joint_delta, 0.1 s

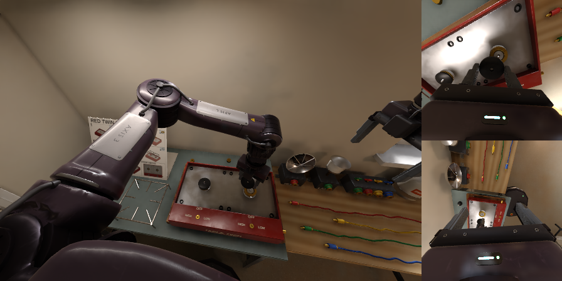R joints 155 31 -146 96 -74 50 -161, 489 -274 416, 0 1 -100, -90 -44 0, 110. L joints 98 9 -109 87 -73 9 151, 475 -8 150, 0 0 -100, -28 -96 0, 57. Torso joints 779. Base. Camera 134 23 693, 66 26 -70, 36 -93 -1

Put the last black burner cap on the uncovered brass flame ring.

R501498504503499500505500 L501507501508501498501488 B503488503
